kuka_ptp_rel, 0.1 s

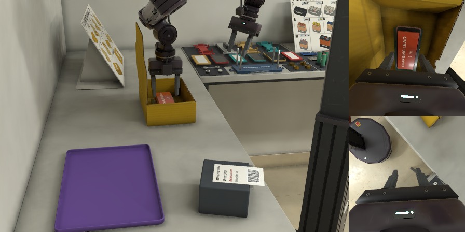R joints 46 77 -85 116 -41 -15 22, 355 -256 159, 15 27 -95, 98 4 17, 49. L joints 49 15 -79 61 -67 -33 80, 467 60 66, 0 0 -100, -71 -70 0, 68. Torso joints 931. Base. Camera -322 1165 594, 51 -75 -42, -83 -56 0

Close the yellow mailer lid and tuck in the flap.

R: PTP_REL {A1 0.00, A2 0.02, A3 0.00, A4 0.05, A5 0.00, A6 -0.03, A7 0.02}
L: PTP_REL {A1 -0.48, A2 3.92, A3 1.85, A4 8.03, A5 -3.12, A6 -1.60, A7 5.51}
